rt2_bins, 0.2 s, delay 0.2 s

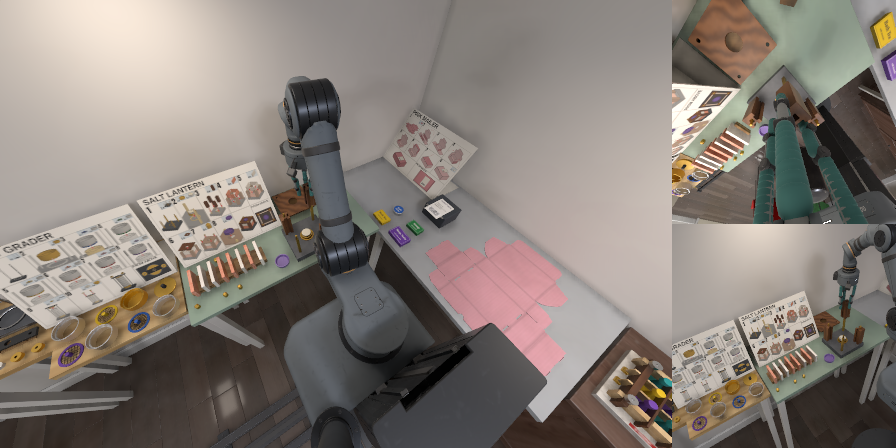R 583 -87 227, 0 1 -100, -1 -100 -1, 38. Base. Camera 3 131 840, 50 -31 -81, -52 -85 0

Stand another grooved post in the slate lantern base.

0 128 128 110 128 128 128 189 128 128 128
